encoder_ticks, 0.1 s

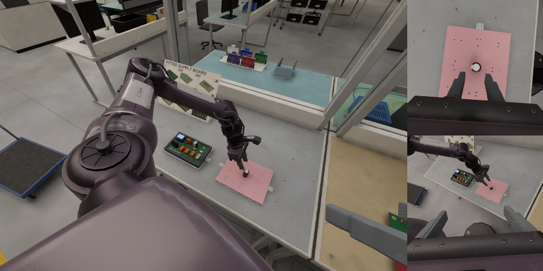R joints 138 62 -85 142 -50 34 -30, 303 -19 532, 21 64 -74, 83 -52 -22, 110. L joints 84 64 -116 96 -40 8 -125, 486 267 100, 16 -37 -91, -92 -40 0, 37. Torso joints 882. Base. Camera 103 63 741, 40 53 -75, 79 -61 0
3622,2752,1084,3668,1476,2433,1707,110,3007,2771,729,3138,1598,2142,630,37,882,0,0,2048

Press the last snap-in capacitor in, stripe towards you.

3622,2752,1084,3668,1476,2433,1708,110,2988,2725,735,3116,1607,2137,639,37,882,0,0,2048
